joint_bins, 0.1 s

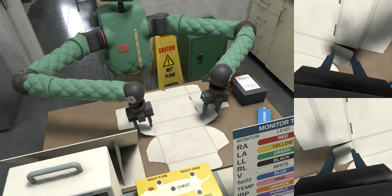R joints 102 41 -96 102 102 -84 68, 786 -129 35, 1 11 -99, 13 99 11, 51. L joints 96 43 -89 95 99 -90 46, 828 185 34, -1 -12 -99, 12 99 -12, 51. Torso joints 444. Base. Camera 1475 -290 832, -72 20 -67, 34 94 -8

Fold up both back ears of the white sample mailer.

129 126 129 126 129 126 129 118 129 126 129 128 128 126 130 116 128 128 128 128
